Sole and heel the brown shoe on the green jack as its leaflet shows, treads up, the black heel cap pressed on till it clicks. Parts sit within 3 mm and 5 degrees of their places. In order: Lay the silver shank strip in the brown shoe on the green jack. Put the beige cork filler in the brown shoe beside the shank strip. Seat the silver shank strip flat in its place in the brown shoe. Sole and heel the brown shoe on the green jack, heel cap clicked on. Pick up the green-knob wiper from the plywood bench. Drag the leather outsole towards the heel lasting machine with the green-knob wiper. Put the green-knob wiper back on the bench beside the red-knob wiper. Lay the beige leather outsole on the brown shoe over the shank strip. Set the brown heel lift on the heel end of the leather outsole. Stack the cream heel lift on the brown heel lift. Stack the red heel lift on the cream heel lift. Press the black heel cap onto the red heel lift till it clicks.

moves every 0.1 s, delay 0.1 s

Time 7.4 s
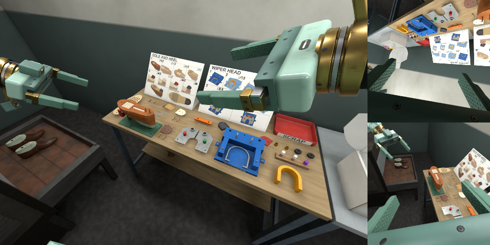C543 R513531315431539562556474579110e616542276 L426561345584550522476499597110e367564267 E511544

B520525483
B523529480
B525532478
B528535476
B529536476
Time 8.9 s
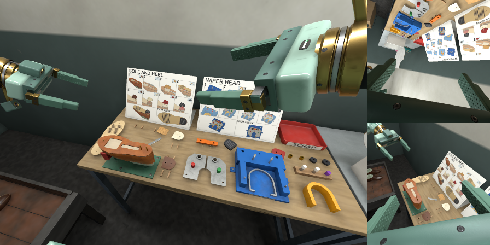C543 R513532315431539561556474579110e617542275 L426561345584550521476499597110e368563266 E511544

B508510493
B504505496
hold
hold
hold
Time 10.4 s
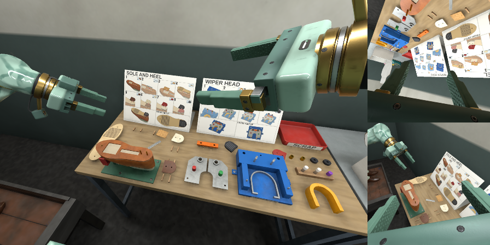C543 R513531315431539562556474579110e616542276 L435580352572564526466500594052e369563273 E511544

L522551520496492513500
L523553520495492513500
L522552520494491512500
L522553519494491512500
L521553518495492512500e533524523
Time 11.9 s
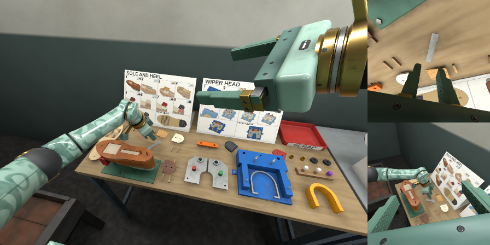C543 R513532315431539562556474579110e616542276 L460644375527594521438500579028e407587302 E511544

hold
L500503500
L501509501500499500500
L503516502
L504522503500499501500
L504523504500499501500
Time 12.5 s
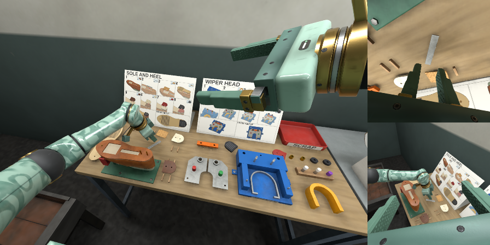C543 R513532315431539562556474579110e616542276 L461648375526594521438500578028e409589302 E511544

L504522504500499500500
L503517503
L502512502501499500500
L502507502
L501504501e502498503
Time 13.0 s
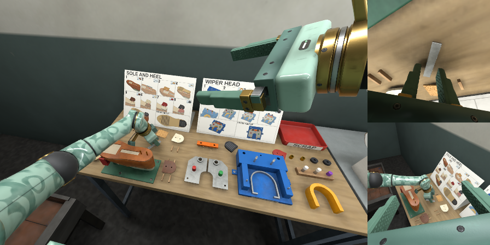C543 R513532315431539562556474579110e616542276 L463659377526594521436500577028e416592303 E511544

hold
hold
hold
L500500500
L500500500500500500472
hold
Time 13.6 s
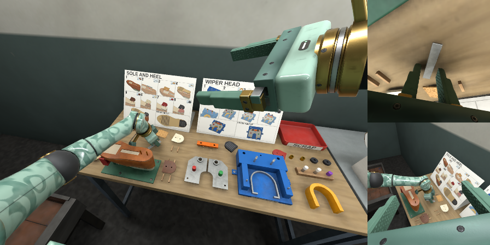C543 R513532315431539562556474579110e616543276 L463660378525594521436500577028e416591303 E511544

hold
hold
L500499500
L500497500
L499493500
L499484498500497500500
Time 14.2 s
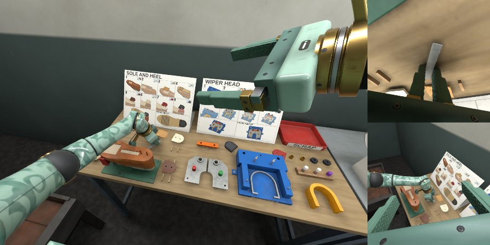C543 R513532315431539562556474579110e616542276 L463659378525594521436500577013e416591303 E511544

L498475496500493500500
L496466494500487500500
L494459492500481499500e475483500
L492457489500476499500e473476503
L491458487499472499500e477474504
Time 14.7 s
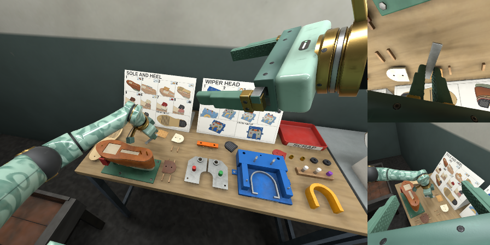C543 R513532315431539561556474579110e616543276 L460642375519594528420499559013e407586303 E511544

L490462487499471499500e481472505
L490467487499471500500e485470507
L489472487499470500500e489470508
L489478487499470500500e492472507
L489484486499470500500e496474507
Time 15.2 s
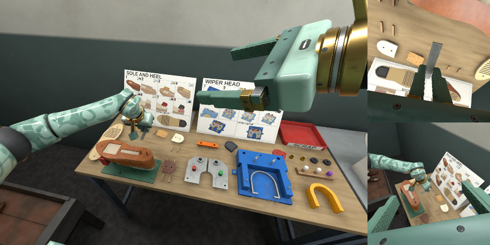C543 R513531315431539561556474579110e616542276 L455623368503594533400500508013e396571305 E511544

L490488486500470500500e498475507
L489490486500470500500e499479506
L489492485499470500500e501481506
L490493485499470500500e502481506
L490494485500470500500e504483506
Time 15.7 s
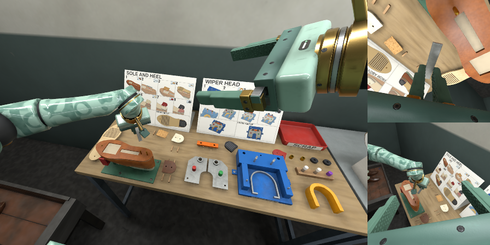C543 R513532315431539562556474579110e616542276 L449618360484594529412500453013e395559308 E511544

L490496485500470500500e504486505
L491498485500470500500e504487505
L491499484499471500500e502491503
L491499485499472500500
L492499486500474500500e501497501
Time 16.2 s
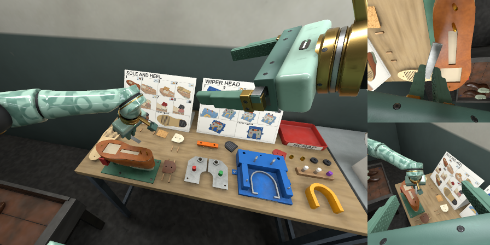C543 R513531315431539562556474579110e616542276 L444616352471594516451500413013e396552311 E511544

L494500488500479500500e501496501
L496500492500485500500
L497500495500491500500
L498500497500496500500
hold
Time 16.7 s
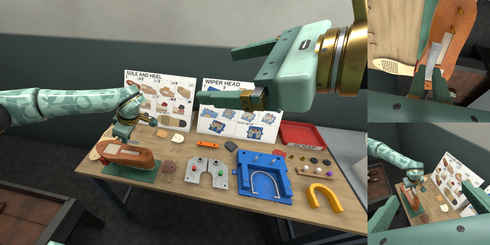C543 R513532315431539562556474579110e616542276 L442616347467594507480500402013e396551311 E511544

hold
hold
L500501497
L499505494
L498509491500499500500
L497513489499499499500
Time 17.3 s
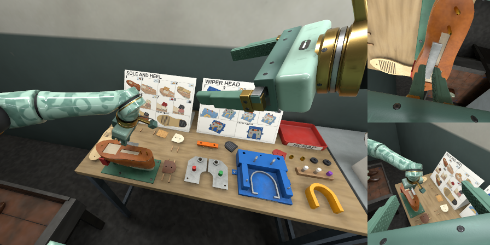C543 R513532315431539562556474579110e616542276 L441618345467594506480500402013e396552310 E511544

L498515490
L499514494
L499511497
L500509499
L500506499
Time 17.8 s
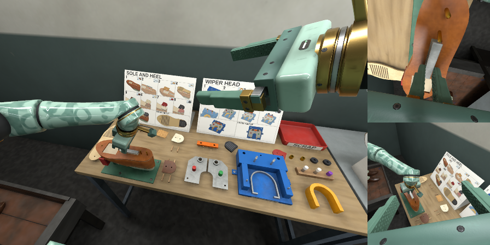C543 R513532315431539562556474579110e616542276 L440626342468595505481499402013e394556309 E511544

L500502500501500500511
hold
L500500499500500500500
hold
hold
L500497500
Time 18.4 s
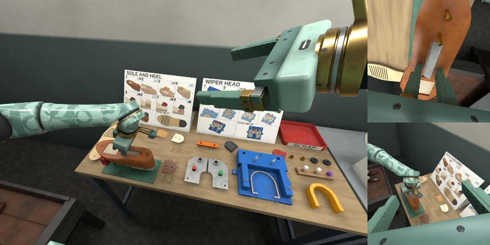C543 R513532315431539562556474579110e616542276 L440627342468595506481499402024e394557309 E511544

L501495500
L502492503500503500500
L503489506499507500540
L506490512499512501540
L509493518499517501533
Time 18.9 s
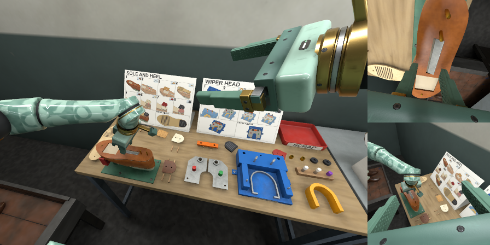C543 R513532315431539562556474579110e616542276 L442623344468595507474498404053e395555309 E511544

L513498524499522501500
L515502528499526501500
L516505528498528501500
L516508528498528502500
L516510529500528502500
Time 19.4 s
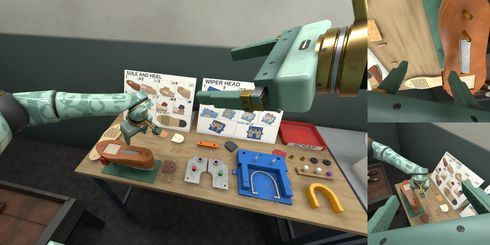C543 R513532315431539562556474579110e616542276 L449624358473595518433494426071e402553314 E511544

L517512529500529501500
L517514529499529502500
L517516529500528502500
L517516528500528502500
L517517529500529502500
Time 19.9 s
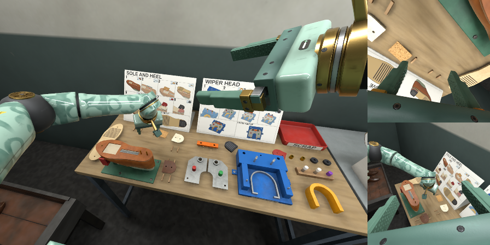C543 R513532315431539562556474579110e616542276 L459632374482594528405491471071e411557318 E511544

L517517529501529502500
L517517527501528501500
L515515524501524501500
L513513520501520501500
L509509513501514501500
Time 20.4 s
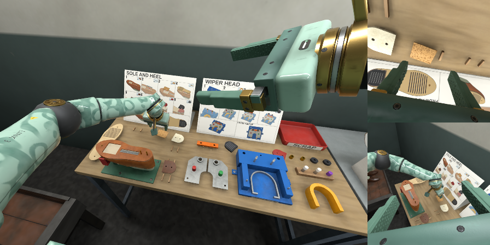C543 R513532315431539562556474579110e616542276 L467641389495594534403487520071e423563320 E511544

L505506508501509500500
L502503504501504500500
hold
hold
hold
L500503500500500500495
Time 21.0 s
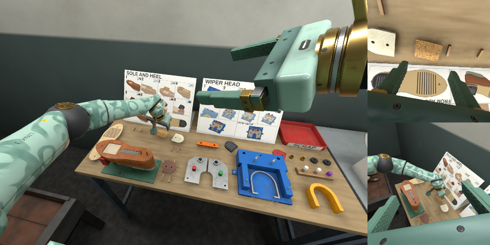C543 R513532315431539562556474579110e616542276 L469643392498594535406487531071e428565320 E511544

L501508501
L502515502501500501500
L501520503
L501521504501500501500
L502520504
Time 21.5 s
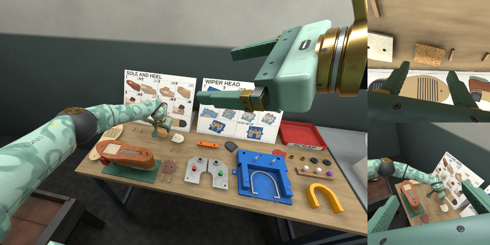C543 R513532315431539562556474579110e616542276 L470650393497593536406486531066e432569319 E511544

L501516504501499501500
L500511503
L500507502
L499503501
L500501501
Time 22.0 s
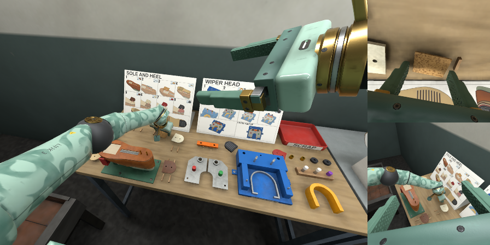C543 R513532315431539562556474579110e616542276 L470658395496593536406484530066e441575317 E511544

hold
hold
hold
L500499500500500500460
L500499500500500500460
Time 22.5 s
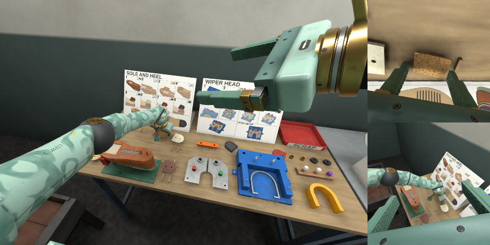C543 R513532315431539562556474579110e616542276 L470659395496593536406484530066e442575317 E511544

L500500500500500500460
L500500499500500500490
L500498499500500500490
L499495500500500500490
L497490498
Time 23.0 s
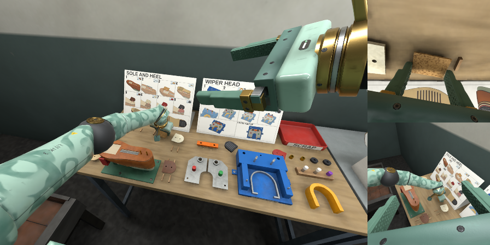C543 R513532315431539562556474579110e616542276 L470658395496593536406484530057e442575317 E511544

L494483494
L489476487500499498500
L482471480499498497500
L476469474498498497500
L471469469498498497500
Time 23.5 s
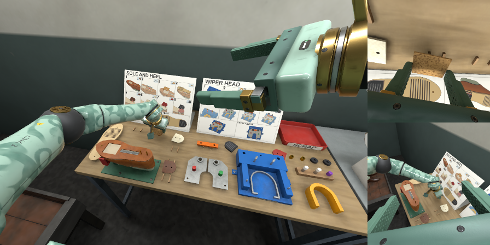C543 R513532315431539561556474579110e616542276 L464646389498593537405486529057e424567319 E511544

L469471467498498496500
L468471467498497496500
L467470466499497496500
L468472466499498496500
L467475466498498496500
